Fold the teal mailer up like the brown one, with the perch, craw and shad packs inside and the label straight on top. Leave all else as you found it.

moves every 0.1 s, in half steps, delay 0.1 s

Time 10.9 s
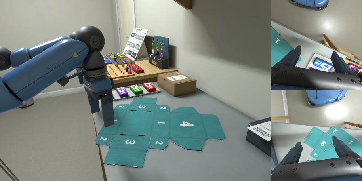C522 R469574374500600500444500583094e405538331 L429582472500600500444500583094e361533430

hold
B502502498
B506506493
B511511486
B517517480
B522523474
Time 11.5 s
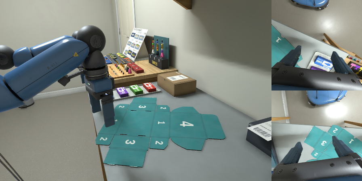C522 R470574374500600500446500584094e405538333 L433582473500600501446499584094e363533433

B527527469
B530530465
B533532462
B534533459
B535534458
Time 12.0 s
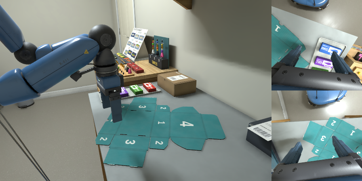C522 R478574381500600500459500591094e408538350 L455582485500600500459500591094e382533455

B535534458
B534533460
B532531463
B528528466
L499498497 B524524470
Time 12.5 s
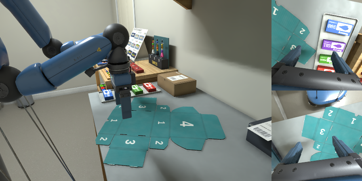C522 R486574385500600500472500596094e411538363 L478583491500600500472500596094e398533470

B520520476
B515515482
B509510488
hold
B501501499
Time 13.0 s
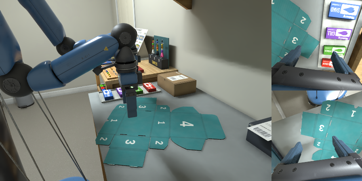C522 R490574387500600500479500598094e415538371 L490583493500600500479500598094e411533479

hold
B502502498
B502503497
B503504496
B504504496
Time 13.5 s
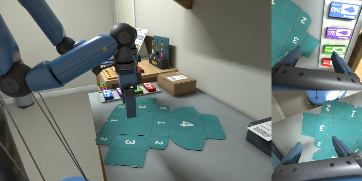C522 R490574386500600500480500598094e415538371 L490582492500600501480499598094e411533479

B505504496
B505504495
B505505494
B505506493
B505506493
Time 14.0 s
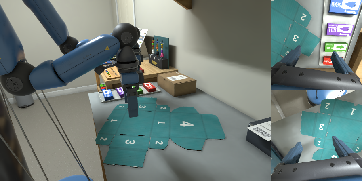C522 R491574387500600500482500598094e416538373 L494582493500600500482499598094e415533481

B506506492
B507507492
B507508492
B507507492
B507507491
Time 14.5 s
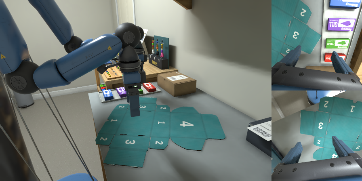C522 R493574388500600500485500599094e417538377 L499582494500600500485500599094e420533485

B507507491
B507508491
B507508491
B507508491
B507507491
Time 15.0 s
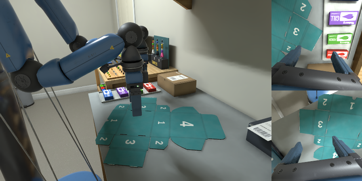C522 R495574388500600500488500599094e419538379 L504582494500600500488500599094e424533487

B508507492
B507507492
B507507492
B506506492
B506506493
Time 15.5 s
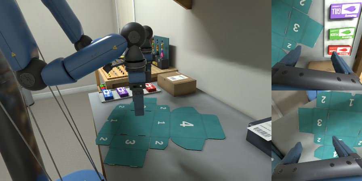C522 R497574389500600500491500600094e421538382 L510582494500600500491500600094e430533490

B505506494
B505505494
B504504494
B504504495
B503504496
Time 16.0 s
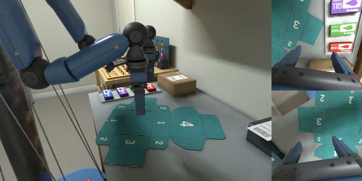C522 R499574389500600500494500600094e422538385 L514582494500600500494500600094e434533492

B503503497
B502502498
B501502498
hold
hold
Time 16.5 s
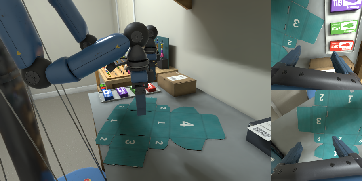C522 R499574389500600500495500600094e423538386 L515583494500600500495500600094e436533493

hold
hold
hold
hold
hold
hold
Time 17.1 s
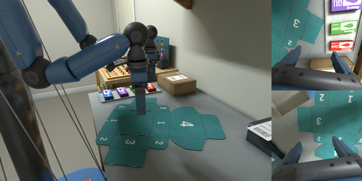C522 R499574389500600500495500600094e422538386 L515582494500600500495500600094e436533493

hold
hold
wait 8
R513528493502506500460 L511520467498506500460
R525558486504514500460 L523542434496514500460
R530570482504516500460 L528550422496516500460
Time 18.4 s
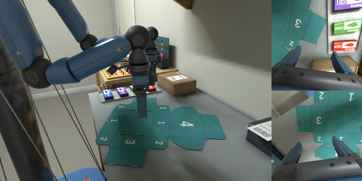C522 R501581388500600501500499600089e424538385 L517587487500600499500501600094e438532491

R532568481504516498460 L528548422496516500500
R532566483504516498500 L526548422494516500461
R527566484504516498500 L526548424494516500500
R527566484504516498500 L526548424494516500500
R527560484504514498500 L524544430494514500500
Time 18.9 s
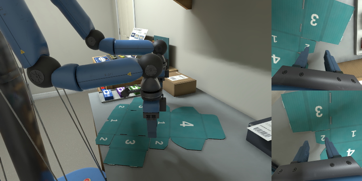C522 R509598384500600505514495599049e428537384 L524600468499600495513505599048e446527485

R517536489502508498500 L514526457496508500500
L505508484
R500498500
R498498502500500500500
R498498502
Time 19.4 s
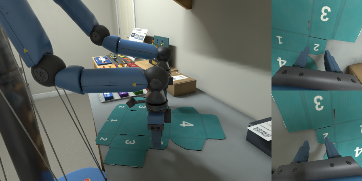C522 R512604382501600507519493598049e432536383 L527605460499600493519507598048e453521481

hold
hold
hold
L502500500
hold
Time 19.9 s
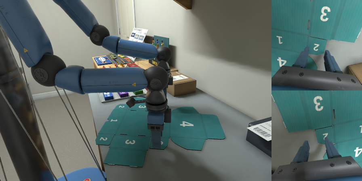C522 R512604382501600507519493598049e432536383 L527605460499600493519507598048e454521481

L500498500
hold
hold
R503524516 L495522514
R504546530500498500500 L492546523500498500500
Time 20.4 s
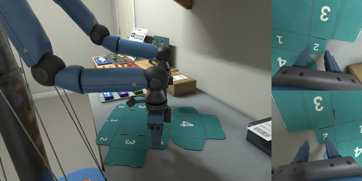C522 R512605382501600507519493598049e432536383 L527605460499600493519507598048e454521481

R502546524 L495548516
R501536510 L500534504
R500520502 L500518498
hold
hold
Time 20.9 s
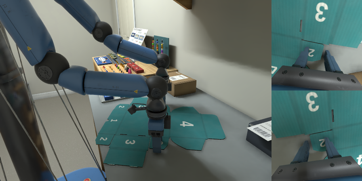C522 R513613386501600506518494598049e435535384 L526613463499600493518507598048e458518481

R501506512 L497506488
R502504520 L496504478
R503502518 L496502478
R501498508 L499500488
R502492506 L499492492
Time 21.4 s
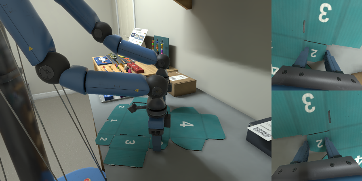C522 R513614388501600505518495598050e435535385 L526613461499600494518506598049e457518480

R502484506 L499484492
R501468512 L497470486
R503454518 L496456480
R504452528 L492452469
R504460530504498498500 L490460469
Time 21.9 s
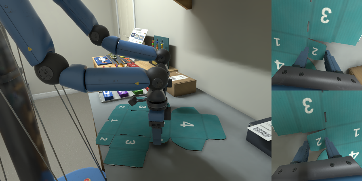C522 R513606390501600505518495598050e434535385 L526606459499600495518506598049e453521480

R500490502512498499500 L496492498490500503500
R494524469518500497500 L504526528482500505500
R495546465520500496500 L507546533480500502500
R496550480518500495500 L506550521482500503500
R500524498 L500524502
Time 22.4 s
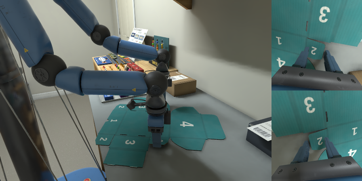C522 R513609387503598518517482597049e432536383 L526610462497598483517517597048e454522483

R503490514 L495486486496500500500
R504462526500500500500 L492464473
R503450532 L493450467
R506450547506500498500 L490450453496500502500
R509460557510500499500 L486462445492500503500
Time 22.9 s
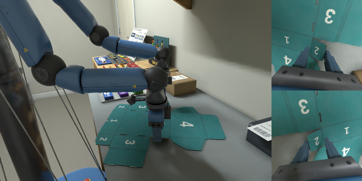C522 R514602394504598521517478596049e432536384 L525602455496598479517521596048e452523482

R511472561514500499500 L489474439486500503500
R511484561516500497500 L491484439482500503500
R510496555518500495500 L491496443482500503500
R508506551518500495500 L490504449482500503500
R507514543518500497500 L491514457484500505500
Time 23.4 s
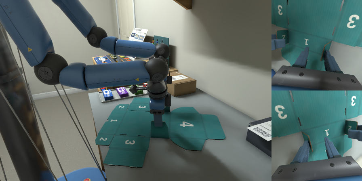C522 R517598408506594534517466592049e433536386 L522598441494594466517534593048e450524480

R507518535514500497500 L495518465486500503500
R505514518508500499500 L497512482
L498504494496500500500
L498500500
R498498500
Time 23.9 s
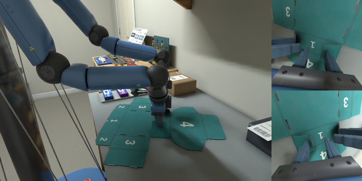C522 R518601414507591541516458589049e434535386 L522601435493591458516542589048e453522479

hold
hold
R498498496 L500498504502500500500
R494484471492500501500 L504484524510500499500
R491472441482500503500 L510472551518500497500
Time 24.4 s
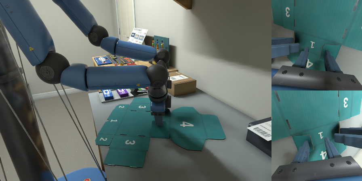C522 R517600412507592539516460590049e434536386 L522600437493592461516539590048e451523479

R486484423476500504500 L512484571524500496500
R478502420473500506500 L508502579527500494500
R450498444475500506500 L474498570524500496500
R422484470480500504500 L437486557520500498500
R403490486484500503500 L414490547516500497500
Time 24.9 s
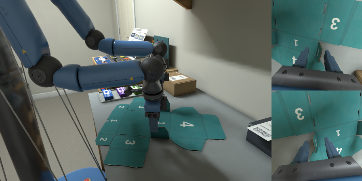C522 R509597396503598520518480596049e429537385 L520597454496598480517520596048e446527482

R396506494488500501500 L404504540512500497500
R400524498490500501500 L405522534508500499500
R406534500494500502500 L407534533506500500500
R407540502496500502500 L411540531504500500500
R408540500496500502500 L413540531504500500500
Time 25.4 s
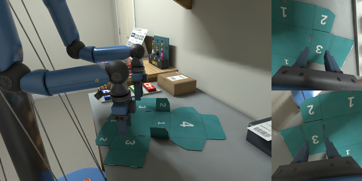C522 R479603394502599510518490598049e398540385 L492603466498599490517510598048e415539489

R405538502496500502500 L411540531506500500500
R409538503496500502500 L413538529506502498500
R442536503 L444536518
R480532502498500500500 L480534504
R500522502 L500522498
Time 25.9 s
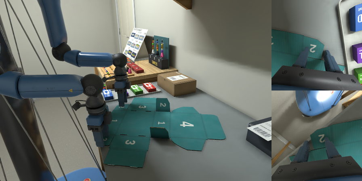C522 R461612395502600507518493598049e383537383 L475612472499600493518507598048e399540493

hold
hold
R511504511 L505504486498498500500
R514504519502498500500 L506504478
R513502515 L506502480
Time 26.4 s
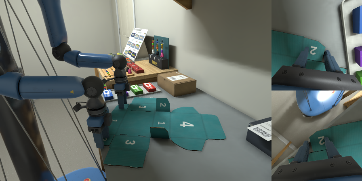C522 R461614396501600506518494598049e384537382 L474613470499600494517506598049e399540493

R509498509 L505498490
R510492505 L505492492
R507484507 L501482490
R503468512 L497468486
R502454520 L495456482
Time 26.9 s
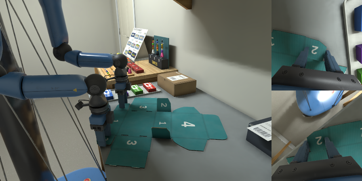C522 R463611397500600505517495598050e385538382 L475611469499600495517505598050e399540493

R506452531 L494454471
R508460531506500498500 L494462469
R502490502512500497500 L500492496488500503500
R496524470518500497500 L506524529482500505500
R497546466520500496500 L507544535480500502500
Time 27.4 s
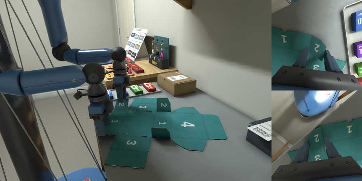C522 R463605398502599512518488598049e383537383 L475605468498599488517512598048e398540493

R498550480518500495500 L504550520482500503500
R498524500 L500524500490500501500
R503490516 L497488484496500500500
R506464527 L494464473
R506450531502500500500 L495452467
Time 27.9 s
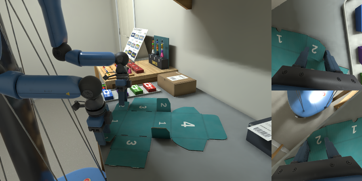C522 R463608398504598519517480596050e382537384 L475607468497598480517521596049e398540493

R506452545506500498500 L492452455496500502500
R510460555510500499500 L490460445492500503500
R511470561514500499500 L491470439486500503500
R513482561516500497500 L491482439482500503500
R512496555518500495500 L488496445482500503500
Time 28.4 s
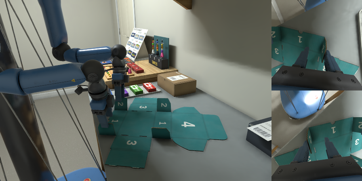C522 R465598413505596529517471594049e384538381 L473598454495596471516529594048e399540493

R508506549520500496500 L490506451482500503500
R507514543518500497500 L491514457482500503500
R505518535514500497500 L495518465486500503500
R504512520 L498514480492500501500
R502504506
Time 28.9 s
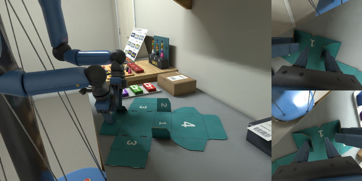C522 R467601423507591541516458589049e386538380 L471601443493591459516542590048e399540493

hold
hold
hold
hold
L498500502
hold
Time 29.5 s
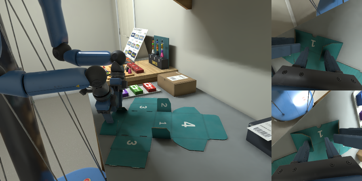C522 R467601423508591541516458589049e386538380 L471601443493591459516542589048e399540493

hold
hold
R500484470492500501500 L510482525508500499500
R501470438482500505500 L520470552518500497500
R494484421476500504500 L520484572524500496500
R491502413474500504503 L522502576526500496482
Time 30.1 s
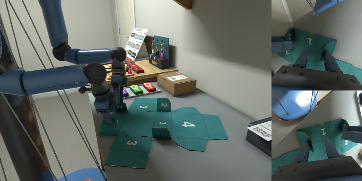C522 R467598416506593535516464592049e385538381 L473598449494593465516536592048e399540493

R502496400473500506500 L542488546520500498500
R519484391473500506500 L568468504512500497500
R539492391480500504500 L577482468506500498500
R555510396486500503500 L575508446
R564522401490500501500 L569524435498500500500
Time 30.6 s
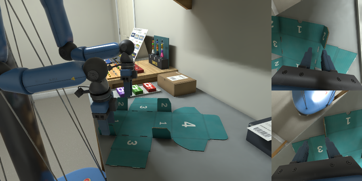C522 R472597387502599513517487598052e393539386 L488595454496598479517521596030e416539488

R564532409492500501500 L561534437
R550554430492500501500 L540556457498500500500
R536570453 L518576479
R518562477496500500500 L504568494
R504540494 L500546500
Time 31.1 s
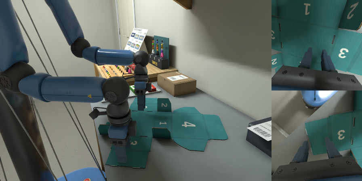C522 R485610368501600508517492598052e409540384 L500609443495597478517522596030e429535482

R500520502 L498524502
hold
hold
R501504512
R502504520
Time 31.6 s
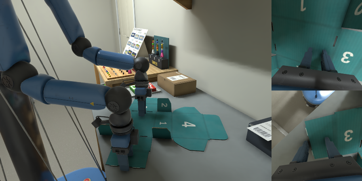C522 R485613368502600506517493598052e409540384 L500612443497598478517522596030e430534482

R503502518
R501500510
R501494508
R501484508
R503472512
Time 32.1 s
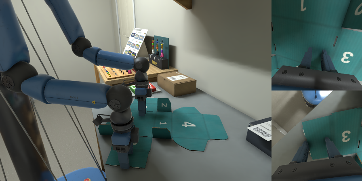C522 R486613370501600506517494598053e408540384 L500612443497598479517521596030e429534482

R503462516
R504458524
R508458531
R509462539
R507472535504498500511
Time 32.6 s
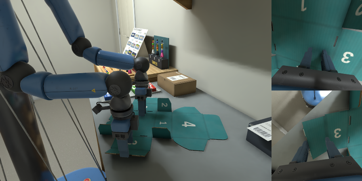C522 R486603374501600505518495598053e407540385 L500612443497598479517521596030e430534482

R502496502512498499500
R495524465518498497500
R495556457522500496500
R499574468522500496500
R499550484514500497500
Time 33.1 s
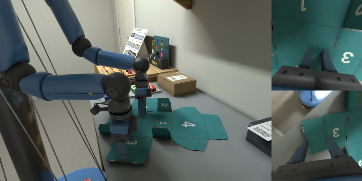C522 R486605371503599516516484597064e408540384 L500612443497598479517522596030e429534482

R500516496
hold
hold
R503498514508500499500
R504490526516502497500
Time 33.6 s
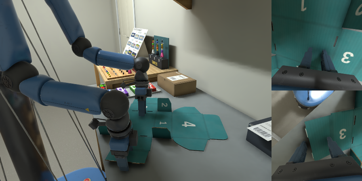C522 R485612370504597523516477596064e409540383 L500612443497598479517522596030e429534482

R504464524516502497500
R504434520512500497500
R507416535506500495500
R512410553501500490500
R514418571493500483500
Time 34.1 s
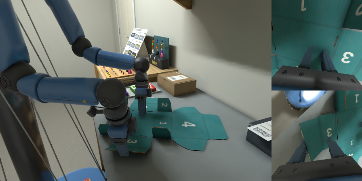C522 R486599376508594533516467593064e407540384 L500612443497598479517521596030e429534482

R515430586488500481500
R515448590485500489500
R514468577490500497500
R505498512506500500500
R494528445522498502500
